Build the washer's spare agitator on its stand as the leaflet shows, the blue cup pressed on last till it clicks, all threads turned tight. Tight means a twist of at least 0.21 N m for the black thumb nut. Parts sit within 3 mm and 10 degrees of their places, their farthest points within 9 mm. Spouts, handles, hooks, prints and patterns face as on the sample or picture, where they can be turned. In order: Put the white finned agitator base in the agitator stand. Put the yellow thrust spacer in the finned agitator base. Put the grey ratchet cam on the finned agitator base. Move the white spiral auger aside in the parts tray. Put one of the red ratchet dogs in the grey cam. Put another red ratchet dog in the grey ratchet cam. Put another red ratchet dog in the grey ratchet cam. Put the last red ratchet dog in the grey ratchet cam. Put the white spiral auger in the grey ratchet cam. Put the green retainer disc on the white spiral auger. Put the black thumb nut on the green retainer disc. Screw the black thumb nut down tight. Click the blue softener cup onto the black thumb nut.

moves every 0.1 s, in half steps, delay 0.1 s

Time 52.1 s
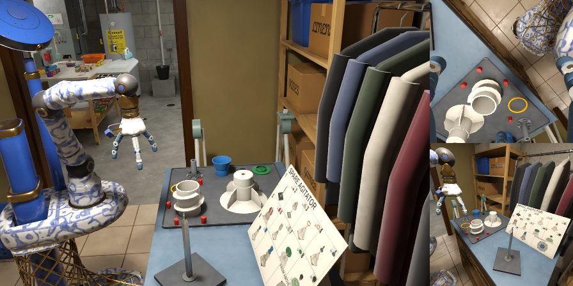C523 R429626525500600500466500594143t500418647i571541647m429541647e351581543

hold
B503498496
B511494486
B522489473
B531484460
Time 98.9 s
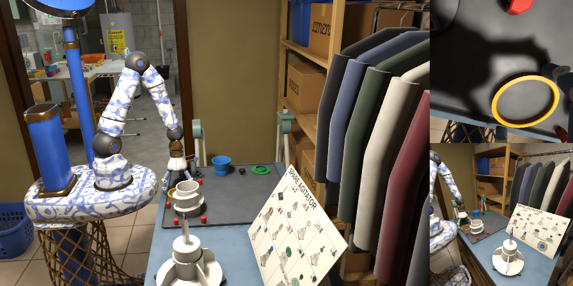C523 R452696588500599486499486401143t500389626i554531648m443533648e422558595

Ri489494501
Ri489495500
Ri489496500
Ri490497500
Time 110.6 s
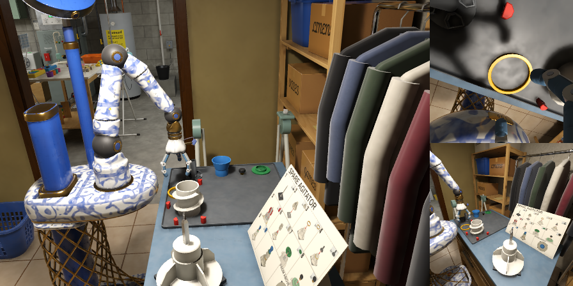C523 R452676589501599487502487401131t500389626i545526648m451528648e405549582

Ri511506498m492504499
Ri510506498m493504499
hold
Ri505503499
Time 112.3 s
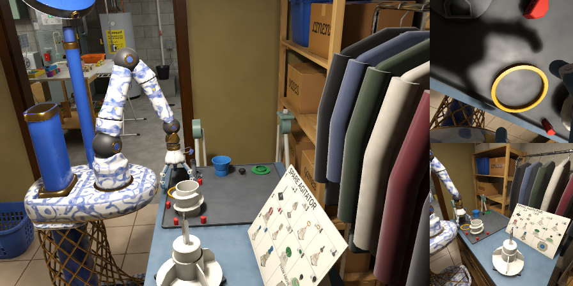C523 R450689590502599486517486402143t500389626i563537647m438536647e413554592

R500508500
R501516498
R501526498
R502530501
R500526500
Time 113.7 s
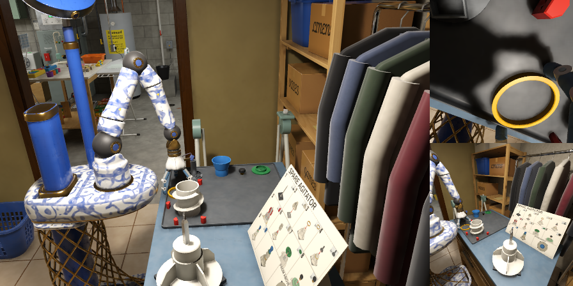C523 R450697590502599486516486402143t500389626i556532648m443533648e420558597

Ri489494501
Ri490494501
Ri490493501
R502500501502498501500i490494500
hold
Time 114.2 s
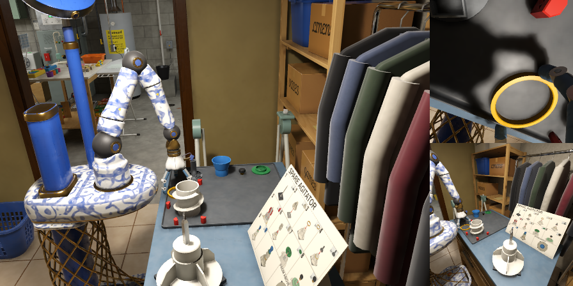C523 R450696590503599486516486402141t500389626i552530649m444531648e419558597

hold
Ri492497501m511496501
hold
R502498501i492498501
R502484501
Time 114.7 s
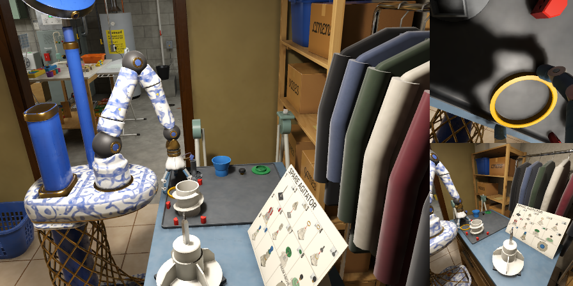C523 R450696590503599487517486402140t500389626i551528649m444530648e419558596

R500462500
R500426500i493498500
R497398500499498502500i492495500
R498378499499496502500i493495500
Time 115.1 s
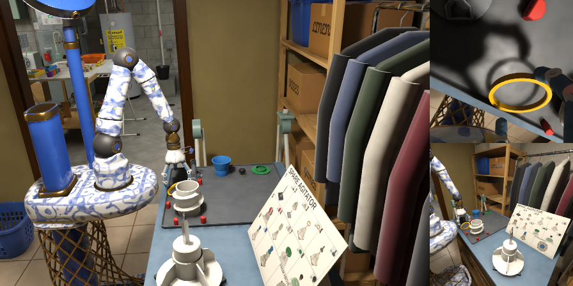C523 R451686590503599487517487402129t500389626i545526649m454527649e412553591

R499370494
R503368484498496499500
R510372469498494499500
R521386443499492502500
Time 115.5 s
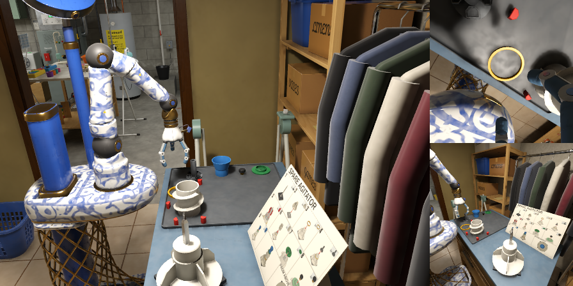C523 R451659589504599488521487403125t500389626i540522649m455527649e397546565

R529406418499490502500
R537432396497488500500
R540452382497488500500e476512447
R542468377497488500500e486510460
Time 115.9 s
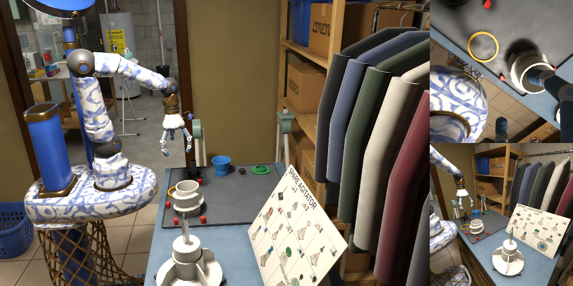C523 R457641571504599489528488405124t500389626i540522649m455527649e388548545

R545480374497486500500e493508474
R543486372497486500500e499506486
R542486371498488499500e506504489
R537484370498488499500e511504486
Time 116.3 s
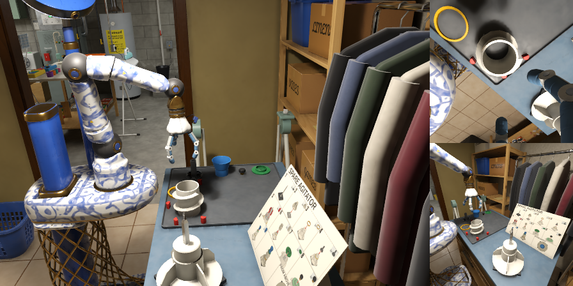C523 R466637545505599490537488408124t500389626i540522649m455527649e386550538

R533484369498486499500e515506476
R527484367498486499500e515514460
R521484364496488499500e510522446
R513484365496488499500
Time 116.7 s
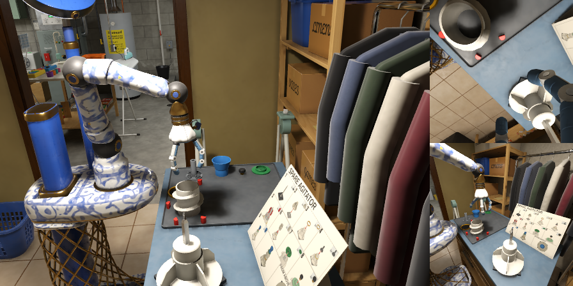C523 R472634518506599491546489412124t500389626i540522649m455527649e389551532

R504484366498488499500
R497484365498488499500
R493486364498486499500
R488494366496486499500
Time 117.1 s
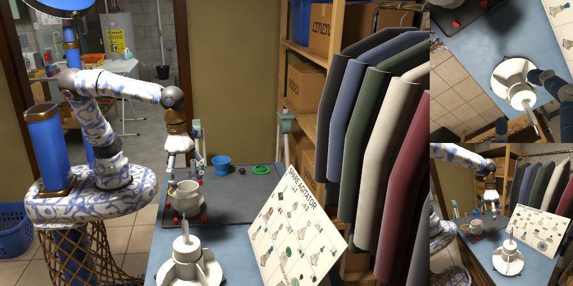C523 R472630490508599491553489416124t500389626i540522649m455527649e389559518

R487508370496488499500
R489538387498488499500
R492564413498488499500
R495564449
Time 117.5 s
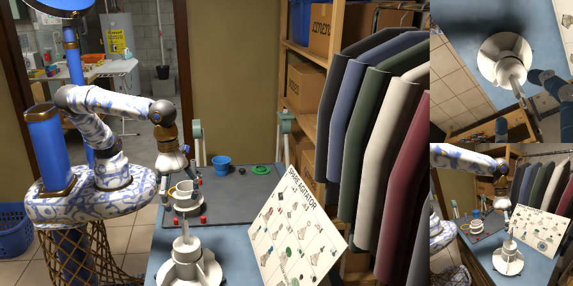C523 R470635466509599492561488422124t500389626i540522649m455527649e390568505

R500548482
R500526497
hold
hold
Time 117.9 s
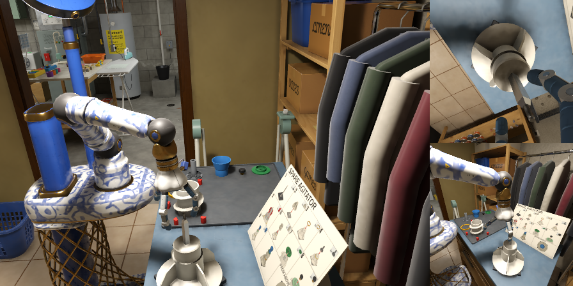C523 R469643461509599491562487423124t500389626i540522649m455527649e390573500

R502498501500498500500
hold
hold
Ri504503498m494503498
Ri510507500m489506499
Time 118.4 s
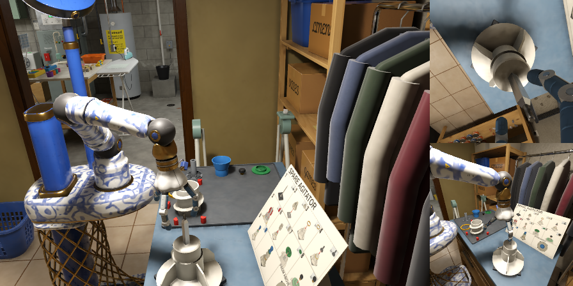C523 R469643461509599491563487423124t500389626i540522649m455527649e390573500

Ri510507500m489506499
Ri510507499m490506498
Ri511506498m492505498
Ri511506498m493504499
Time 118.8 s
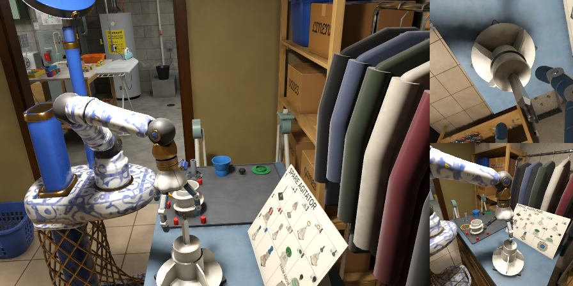C523 R469643461510599491563487423140t500389626i550529649m444533648e390573500

hold
Ri506504499
Ri504502499
hold
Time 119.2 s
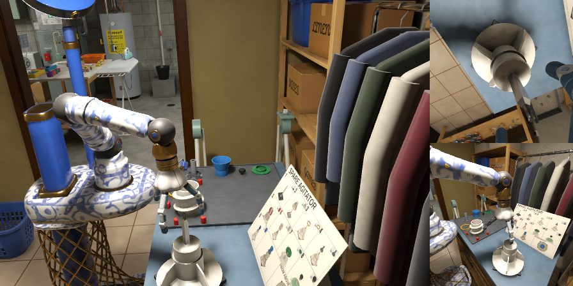C523 R469643461510599491563487423143t500389626i560535647m437537647e390573500

hold
R499500514500502500500
R496500536500504500500
R494498567500508500500
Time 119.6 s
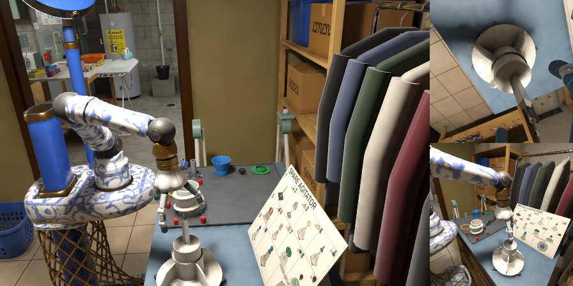C523 R469643463509599491562487423143t500389626i563536646m437537647e390573501

R492498595500510500500
R491498612500512500500e482454553
R490500622500514500500e486454558
R489500626502514501500
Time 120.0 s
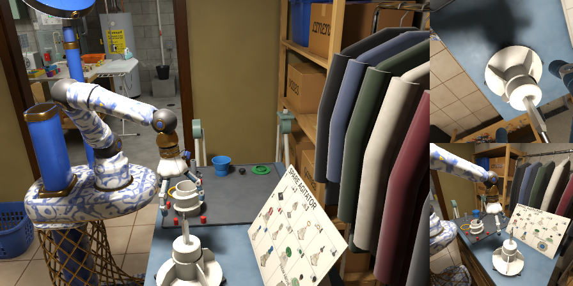C523 R468643483509599490556486418143t500389626i563536646m437537647e386565510

R488498628502514501500
R489498626502514501500
R489500626503514500500e497466567
R491500627503514500500e496474559
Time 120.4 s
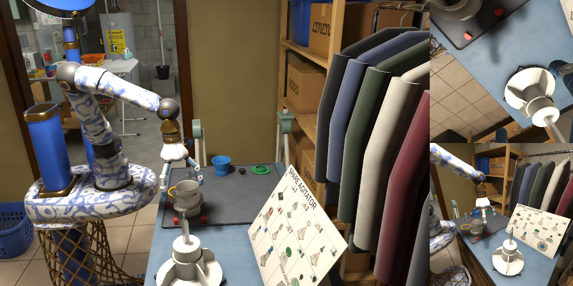C523 R465644509507599488547486413143t500389626i563536646m437537647e385554525

R489500626503514500500e498480550
R489504626502514501500e501486543
R488512625502514501500e506488536
R486524624503512500500e515488536
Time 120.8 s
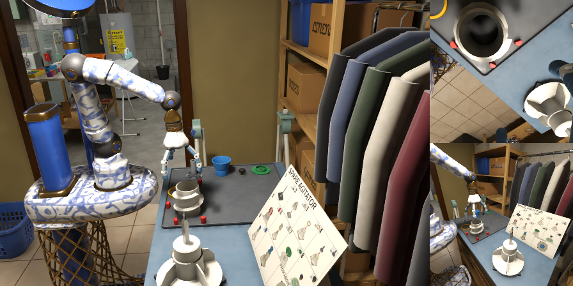C523 R463645536505599487538486409143t500389626i563536646m437537647e385550537

R483536621503512500500e524486543
R481550614503512500500e533486558
R481562608503512500500e540488574
R480574600503512500500e546492592
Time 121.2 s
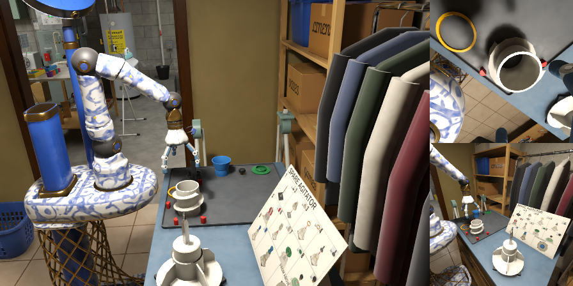C523 R460654559504599486529486405143t500389626i563536646m437537647e391547547

R479582594503510500500
R478590586503508500500
R478594577503508500500
R478592570501508498500
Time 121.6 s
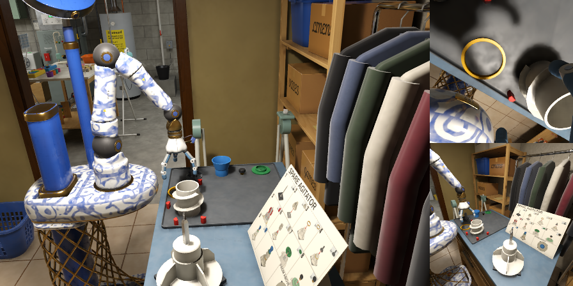C523 R455672578502599486522486404143t500389626i563536646m437537647e401547572

R481586564501508498500
R485564550
R492540532504502498500
R497518516
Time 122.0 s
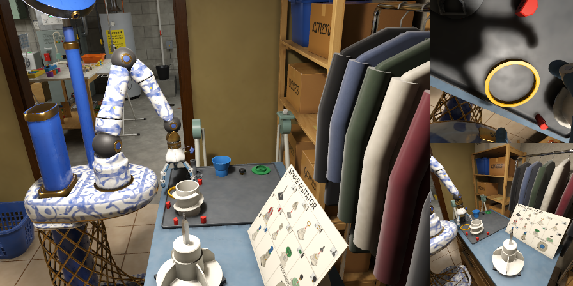C523 R451688589502599485517484403143t500389626i563536646m437537647e410554594

hold
R502500501502500501500
R500498500
hold
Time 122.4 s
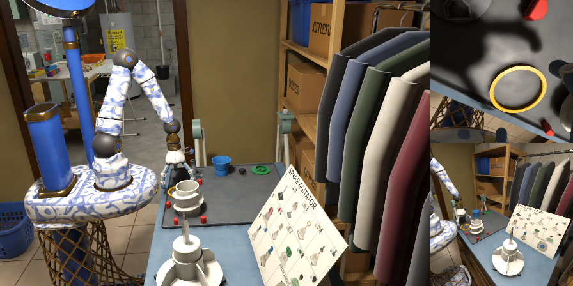C523 R451689590502599486517486402143t500389626i563536646m437537647e411555596

R499500502
R499508502
R499516502
R499524502501500498500
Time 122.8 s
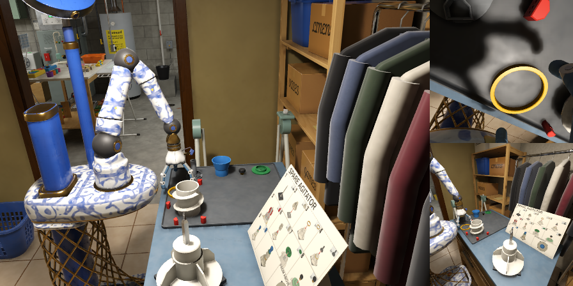C523 R451690590502599486517486402143t500389626i563536646m437537647e412555597

R499528502
R500526500
R502520501
R500510500
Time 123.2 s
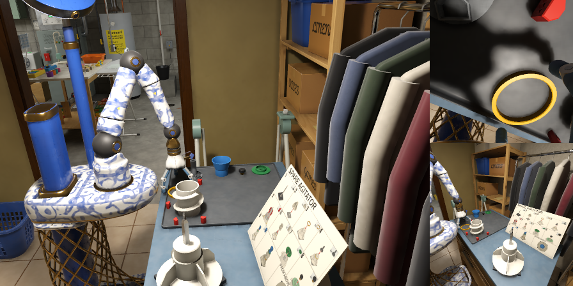C523 R451696590503599486517486402143t500389626i563536646m437537647e416558599

hold
hold
hold
Ri489494502m509494502
Rm511494502
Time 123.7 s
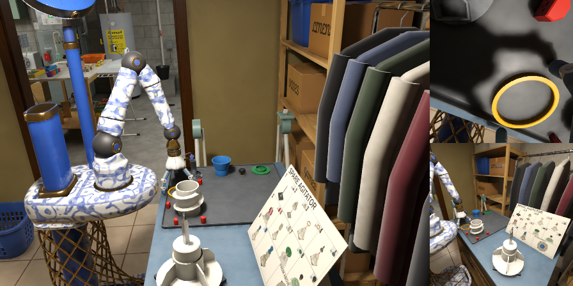C523 R451696591503599486517486402143t500389626i563536646m437537647e417559600

Ri489494502m511494502
Ri489494501m511494501
Ri489494501m511494501
Ri489494500
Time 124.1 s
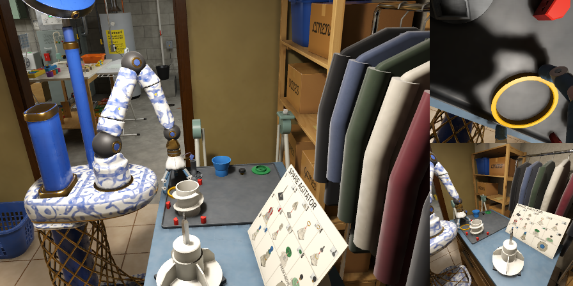C523 R450696590503599486517486402141t500389626i552529648m444532648e417559600

Ri489495500
hold
Ri490497500
hold
Ri491498500
Rm511495501
R499498502
R499484502
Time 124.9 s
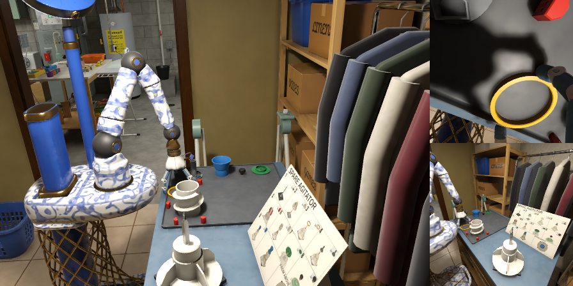C523 R451696590503599486517486402140t500389626i550527648m444531648e417559600

R500462500
R500426500i491499501m510497501
R498396499499498502500i491497500
R497376497499496502500i493496500
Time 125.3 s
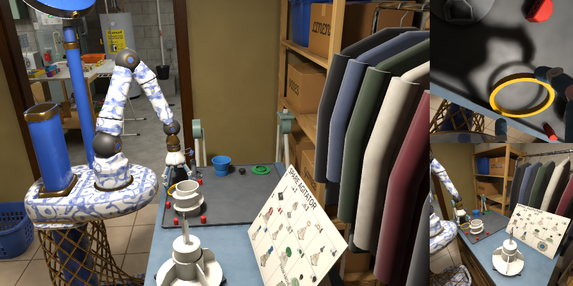C523 R451688591503599487517487402130t500389626i546527648m453527649e410554595

R499370494499496502500i496497500
R504370483499496502500
R511374468497494500500
R521388440498492499500
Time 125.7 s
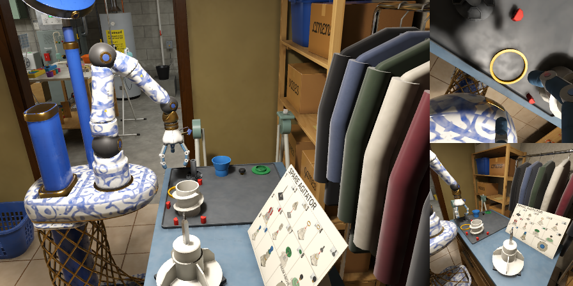C523 R451662590503599488521488403125t500389626i539523649m454526649e398546564

R529406415498490499500
R535430394497490500500
R540452382497488500500
R545470376497488500500e479522444
